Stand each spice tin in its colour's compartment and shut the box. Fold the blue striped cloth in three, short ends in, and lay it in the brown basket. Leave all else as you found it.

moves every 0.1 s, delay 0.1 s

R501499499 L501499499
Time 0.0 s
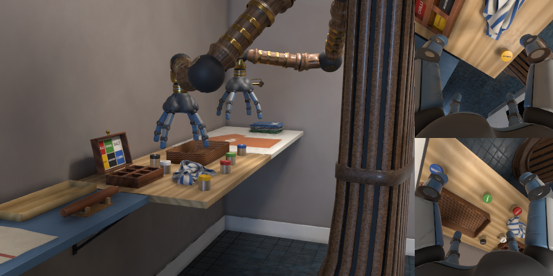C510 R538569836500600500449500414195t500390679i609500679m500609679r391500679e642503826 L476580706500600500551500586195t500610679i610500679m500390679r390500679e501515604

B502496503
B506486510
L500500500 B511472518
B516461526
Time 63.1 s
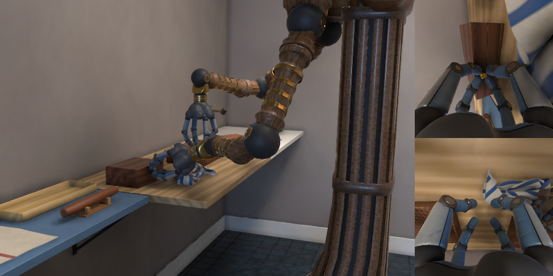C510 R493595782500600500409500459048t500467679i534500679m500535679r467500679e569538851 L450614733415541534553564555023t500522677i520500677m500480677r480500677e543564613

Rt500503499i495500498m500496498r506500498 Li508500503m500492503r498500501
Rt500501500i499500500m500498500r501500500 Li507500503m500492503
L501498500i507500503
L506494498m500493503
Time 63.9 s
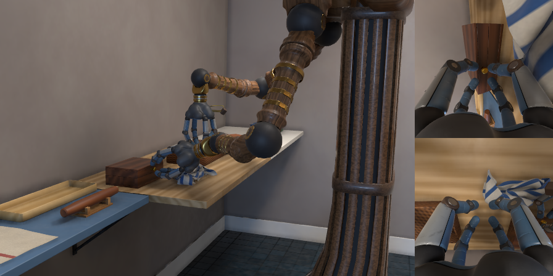C510 R493595782500600500409500459041t500470679i530500679m500530679r471500679e569538851 L455610731415541534553564555038t500527678i531500680m500469681r473500679e545563609

L510457492498503499500i497500499m500503499
L506464486494507498500
L503477481491511496500
L500488479489513496500
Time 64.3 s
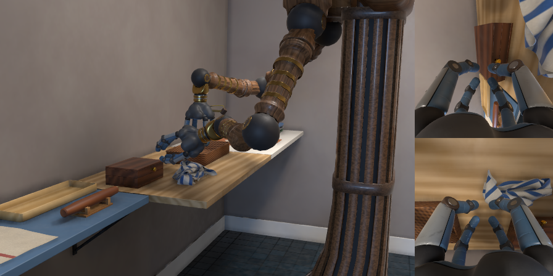C510 R493595782500600500409500459041t500470679i530500679m500530679r471500679e569538851 L459595727418544537557566549035t500527678i527500679m500472679r474500679e540554600

L499495480489513495500
L498498480489513495500
L499498480488514495500e464437480
L499498480488514495500e463433485
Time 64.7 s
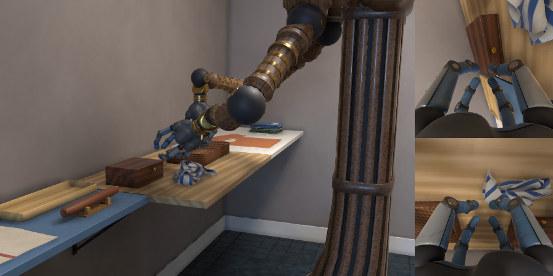C510 R493595782500600500409500459041t500470679i530500679m500530679r471500679e569538851 L459593718429556543569567526035t500527678i527500679m500473679r474500679e528532588

L499497480489514495500e465432491
L499497480489513494500
L499498480488513494500
L498498481488514495500
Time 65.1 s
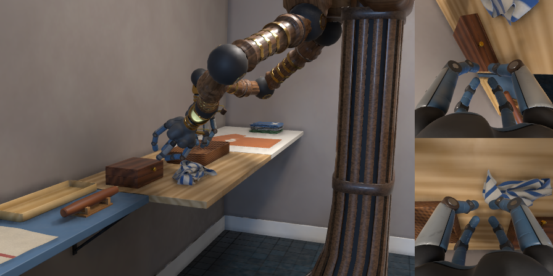C510 R493595781500600500409500459041t500470679i530500679m500530679r471500679e569538851 L459592709443568545577564500034t500527678i527500679m500473679r474500679e514504582

R501500499 L498498481489514495500
R497501489 L499498480489513494500
R492502478 L499497480488513494500
R488504467 L498498480488514494500
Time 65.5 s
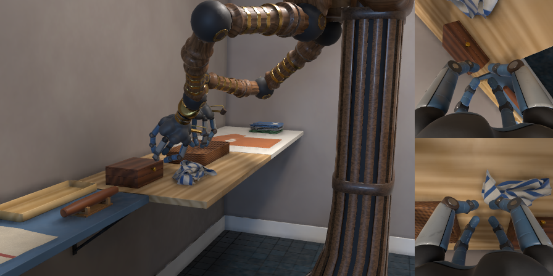C510 R492595780500600500409500459041t500470679i530500679m500530679r471500679e568538850 L459593700457580543578556474034t500527678i527500679m500473679r474500679e503476586

R485505459e470499472 L498498481488514494500
R483505455e468497469 L498498481488513495500e477442546
R484504456e470498468 L499497482488513495500e481450547
R486504461e476499470 L499498483490512495500e483457549
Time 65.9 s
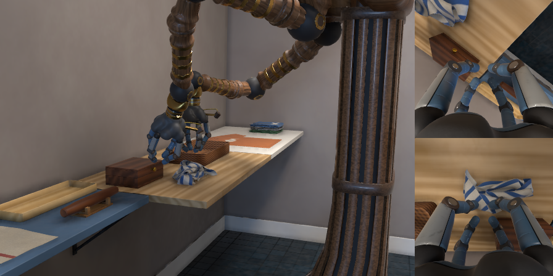C510 R485597763501600500409501459041t500470679i530500679m500530679r471500679e556538838 L458593691472589536574544450034t500527678i527500679m500473679r474500679e494449601

R488503467e480498474 L499497486491510496500e487467542
R489503470e482497475 L498497487491509496500e491480528
R489503471e483497476 L500499487491509496500e494489519
R490503471 L500499487492509496500e495493516
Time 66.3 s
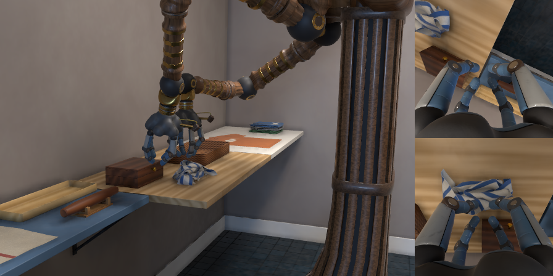C510 R479599747501600500409501460041t500470679i530500679m500530679r471500679e546537826 L458592684482595526567531433034t500527678i527500679m500473679r474500679e490436614

R491502473 L500499486491510496500e495494515
R492501477 L500499484489512496500e495496512
R495501484 L501499484489513495500e496503505
R498500493 L502499484489513495500e498510496
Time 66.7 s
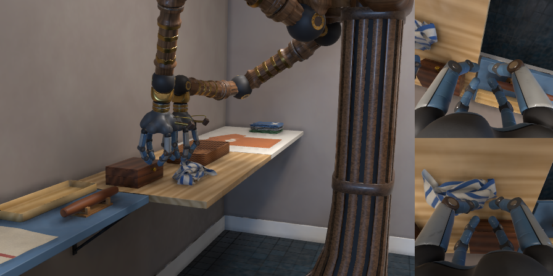C510 R474601735501600500409501460041t500470679i530500679m500530679r471500679e539535816 L457592676491598515557518420034t500527678i527500679m500473679r474500679e489433618

L502499485490511496500e498514493
L501499488492508497500e498513493
L500499492495506498500e498511495
hold
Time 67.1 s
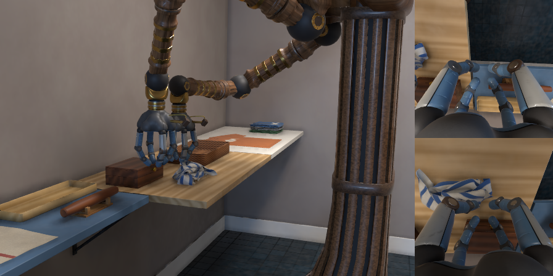C510 R473601733500600500409500460041t500470679i530500679m500530679r471500679e539535814 L457592669499600502543503410034t500527678i527500679m500473679r474500679e489436616

hold
hold
hold
hold
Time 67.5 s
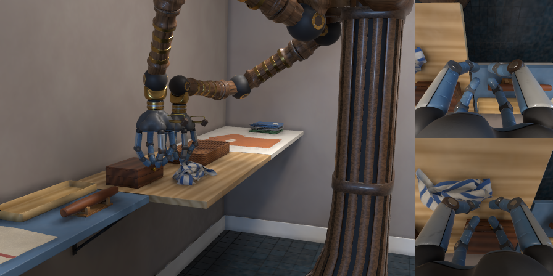C510 R473601733500600500409500459041t500470679i530500679m500530679r471500679e539535815 L457592668500600501541501409034t500527678i527500679m500473679r474500679e489437615

hold
R502499501
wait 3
R509505497
R516512495
R516517494
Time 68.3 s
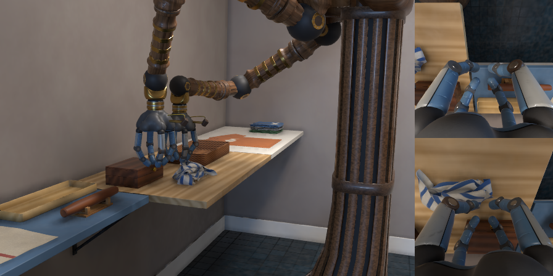C510 R475602732500600500409500460041t500470679i530500679m500530679r471500679e539536815 L457592668500600501541501409034t500527678i527500679m500473679r474500679e489437615

R513518496
R510518497 L502499501
R506516499
R503515500
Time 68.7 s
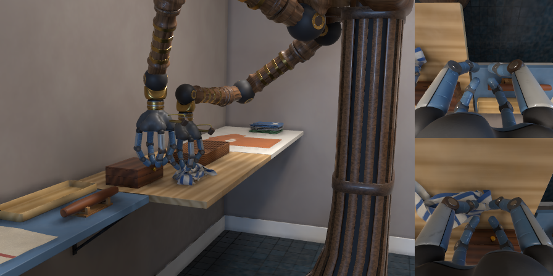C510 R480610730500600500409500460041t500470679i530500679m500530679r471500679e543541814 L457592668500600501541501409034t500527678i527500679m500473679r474500679e489437615

R502514500
R501508500
hold
hold
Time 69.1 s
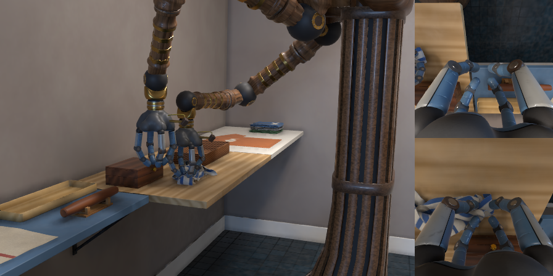C510 R481616730500600500409500459041t500470679i530500679m500530679r471500679e545543813 L457592669500600501541501409034t500527678i527500679m500473679r474500679e489437615

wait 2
Rt500502500i498500500m500498500r502500500
Rt500505500i495500500m500495500r506500500
Rt500505500i495500500m500495500
Rt500505500i494500500m500495500r506500500
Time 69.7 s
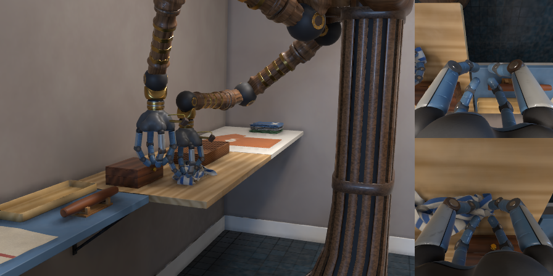C510 R480616730500600500409500459034t500473679i527500679m500527679r474500679e545543813 L457592669500600501541501409034t500527678i527500679m500473679r474500679e489437615

Rt500505500i494500500m500495500r506500500
Rt500505500i494500500m500495500r506500500
Rt500505500i494500500m500494500r507500500
Rt500505500i494500500m500494500r507500499
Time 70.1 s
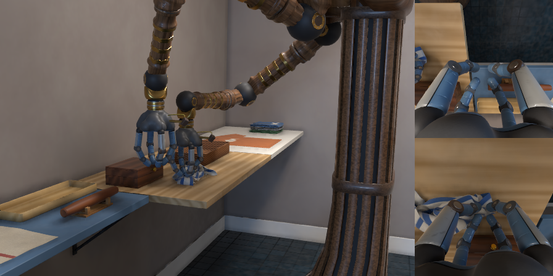C510 R480616730500600500409500459022t500480679i520500679m500522679r481500680e545543813 L457592669500600501541501409034t500527678i527500679m500473679r474500679e489437615

Rt500505500i494500500m500494500r507500499
Rt500505499i493500499m500494499r507500499
Rt500506499i493500499m500494499r506500499
Ri493500499m500494499r506500499
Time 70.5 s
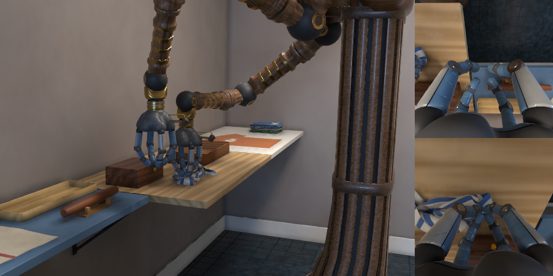C510 R480616730500600500409500459011t500485679i513500679m500515680r488501680e545543813 L457592669500600501541501409034t500527678i527500679m500473679r474500679e489437615

Rt500506500i494500500m500494500r507499501
Rt500506499i492500501m500494499r502499499
Rt500508499i492500500m500491500
Rt500503498i491500498m500489500
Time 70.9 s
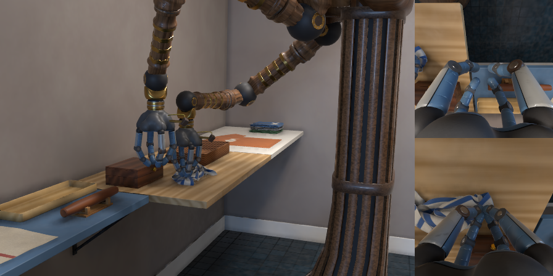C510 R480616730500600500409500459006t500487681i509500683m500513681r488502682e545543813 L457592669500600501541501409034t500527678i527500679m500473679r474500679e489437615

Rt500504498i492500497m500488498r506498497
Rt500514492i478500489m500480487r520498490
Rt500525485i462501476m501466473r535499477
Rt500533476i449501460m501454458r546500463
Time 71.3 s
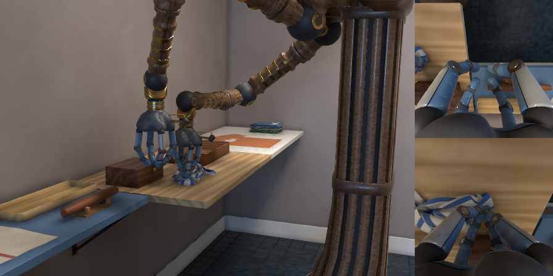C510 R480616730500600500409500459002t500489681i508500683m499510683r489500681e545543813 L457592669500600501541501409034t500527678i527500679m500473679r474500679e489437615

Rt500532477i450500461m501454460
Rm501454461r544499464
hold
Rr542500465
hold
R502498501 Lt500502501i502500500m500499500r498500500
R502489504e496494504 L503501510t500508501i507500500m500493500r492500500e497512498
